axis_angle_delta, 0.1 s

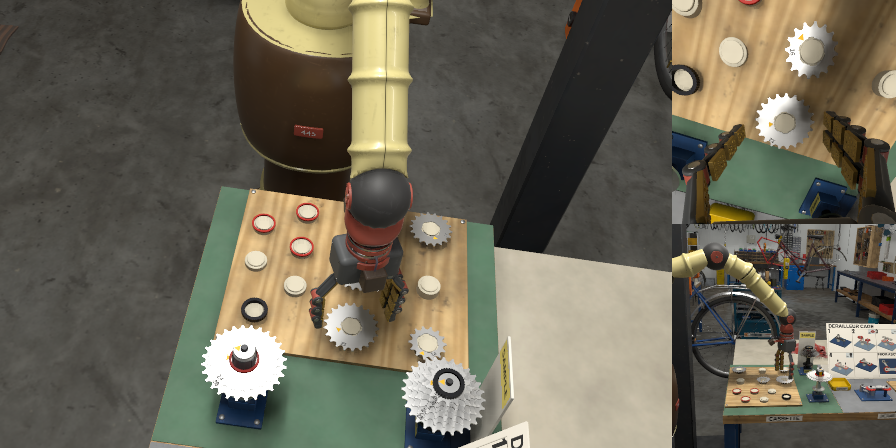R 691 118 56, 0 0 -100, -36 93 0, 102. Base. Camera 1315 48 1023, -64 2 -77, -8 99 10

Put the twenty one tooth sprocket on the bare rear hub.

position: -0.1 0.0 -0.6; rotation: 0.10 -0.07 0.99 0.9
base: 0.0 0.0 0.0
